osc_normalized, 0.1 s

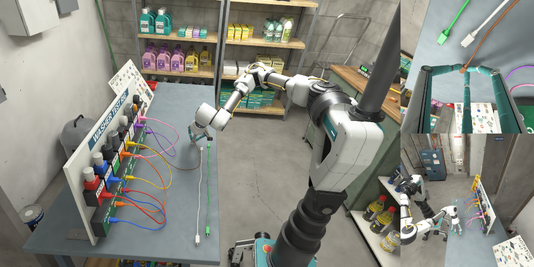R 555 -362 29, 24 -45 -86, 91 40 5, 5, tips 0 -20 198, 3 1 199, -4 1 199. Base. Camera 395 642 783, 10 -81 -57, -99 -16 6

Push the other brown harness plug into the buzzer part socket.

[0.056, 0.016, 0.064, 0.001, 0.002, 0.126, 0.50, 0.000, 0.000, 0.000, 0.000, 0.000, 0.000, 0.000, 0.000, 0.000, 0.000, 0.000, 0.000]
